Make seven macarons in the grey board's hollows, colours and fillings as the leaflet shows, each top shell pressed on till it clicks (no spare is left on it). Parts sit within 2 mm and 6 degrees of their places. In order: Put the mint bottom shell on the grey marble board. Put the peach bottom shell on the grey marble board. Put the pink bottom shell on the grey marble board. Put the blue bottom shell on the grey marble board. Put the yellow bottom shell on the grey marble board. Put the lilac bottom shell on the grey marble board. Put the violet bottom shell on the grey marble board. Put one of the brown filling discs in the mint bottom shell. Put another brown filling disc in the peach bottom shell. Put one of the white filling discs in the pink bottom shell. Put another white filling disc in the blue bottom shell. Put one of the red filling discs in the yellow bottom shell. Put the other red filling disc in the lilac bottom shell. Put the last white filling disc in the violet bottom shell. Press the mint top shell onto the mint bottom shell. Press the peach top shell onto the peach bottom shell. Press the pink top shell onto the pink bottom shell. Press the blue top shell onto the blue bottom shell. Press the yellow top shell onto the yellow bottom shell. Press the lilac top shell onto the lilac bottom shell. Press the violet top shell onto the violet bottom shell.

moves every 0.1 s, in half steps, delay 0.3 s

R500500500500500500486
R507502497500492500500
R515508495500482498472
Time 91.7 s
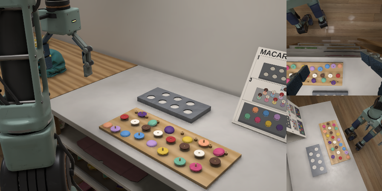C526 R442585457500600499412500547138e449505370

R532516489499472494500
R548524484499464492476
R565532477498458489500
R580538474497452485478
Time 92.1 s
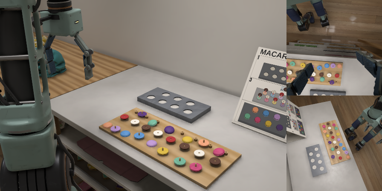C526 R445586456501600499408501539114e449505370

R590546471495448483500
R599550469493446483478
R603554468491442482500
R608558466489440480479
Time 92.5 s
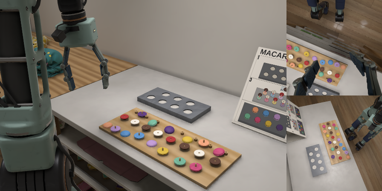C526 R460594452510599499401510506085e450505366

R610560467488438478500
R609560469484438477480
R603558471481440478500
R598560473480440478500
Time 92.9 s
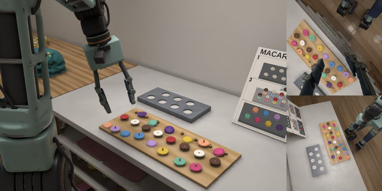C526 R483606445523597500410521462057e452505364

R590558475478442478500
R581554480477444480500
R568550484477448482500
R557546486476454484500
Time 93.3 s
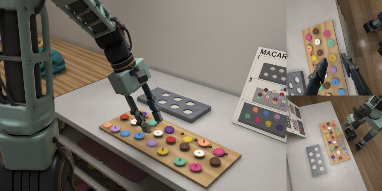C526 R505619438538593500440524424043e453505368

R546540490476458484500
R536534494478462486500
R523524498481466491500
R512516500485472493500
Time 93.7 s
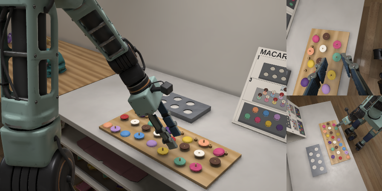C526 R519630434549587500476514404043e455507377

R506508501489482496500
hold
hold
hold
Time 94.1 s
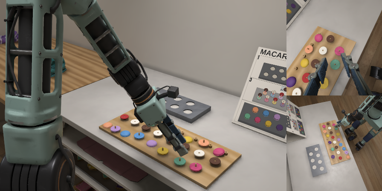C526 R523635434554584501499501400043e457509383

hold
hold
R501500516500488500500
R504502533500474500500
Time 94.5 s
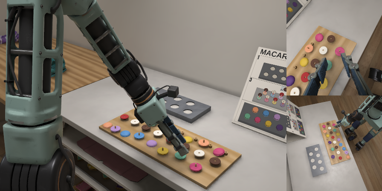C526 R524635434554584500501500400043e457509384

R507514542500464498500
R505526540500462498500
R502530525500470500500
R500524510502480500500e495506519
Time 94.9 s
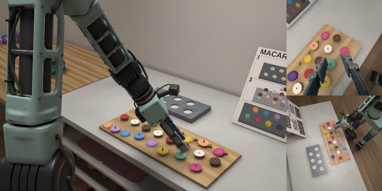C526 R524635439554584507513500401043e457509384

R500514502e492504513
R498504500500498500500
hold
hold
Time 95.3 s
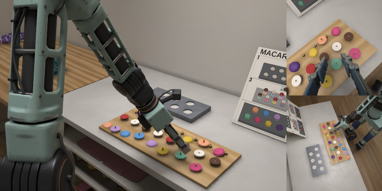C526 R525641443552584518533500406043e457511389

R500510500
R500522498
R500526500
R498524500
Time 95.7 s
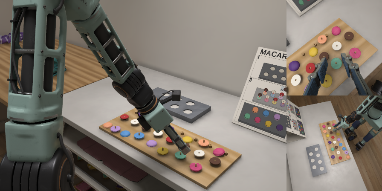C526 R525641443552584518533500406043e457511390

R498516500
R498510500
hold
hold
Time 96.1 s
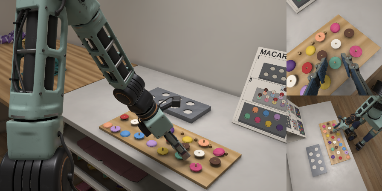C526 R525646443552584518533500406043e456513395

R500500500
R500500500500500500484
hold
hold
hold
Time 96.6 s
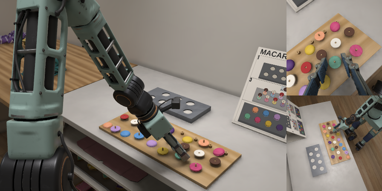C526 R525647443552584518533500406043e456514397

hold
hold
hold
hold
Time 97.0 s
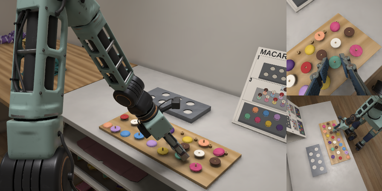C526 R525647443552584518533500406035e456514397

R501478504500498500500
R500458512500496500500
R492450543500494500500
R485456583500490500500
R478472610500488500500
R478488624500486500500
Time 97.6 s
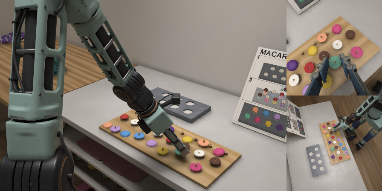C526 R524643444551584519534500406035e456512392

R477496632500486500500
R477498632502486500500
R475498632502484500500
R477498630502484498500
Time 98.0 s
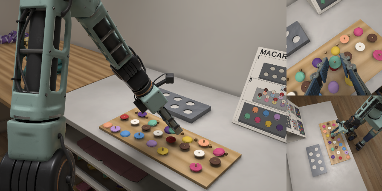C526 R520636466550584522542500409035e459514396

R477500632502486498500
R477500632502486498500
R479498630502486500500
R479498630504486501500
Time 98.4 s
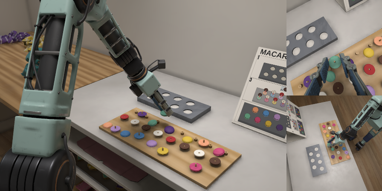C526 R515636494547584527551499414035e463522409

R479500628504484499500
R481502620502486498500
R484506603502488498500
R486512579504490499500
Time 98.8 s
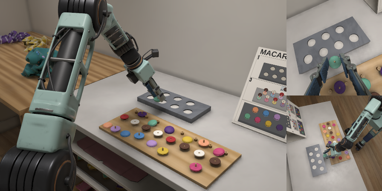C526 R510636523543585531559500419035e467537423

R492520547
R497524518
R502516502
hold
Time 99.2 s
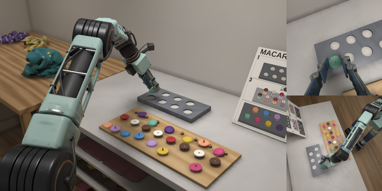C526 R505638545540585535566500425035e468555436

R500500500
hold
hold
R496504499
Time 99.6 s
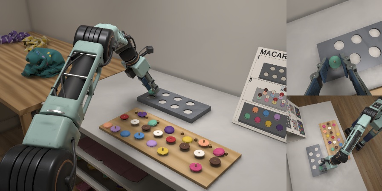C526 R505641547541584537566501425035e468558437

R492506499
R492508499
R494508499498500500500
R498510500
R500510500
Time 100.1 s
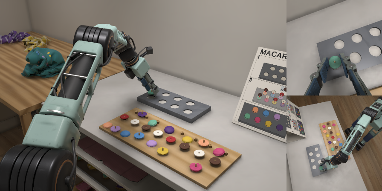C526 R504642547540584537566500425035e467558437

R500512500
R500512500
R500512500
R500510500
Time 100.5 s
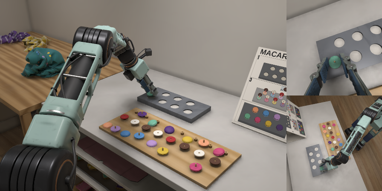C526 R504644547541584536566500425035e467559438

hold
hold
R500502500500498500510
R500502500500500500508
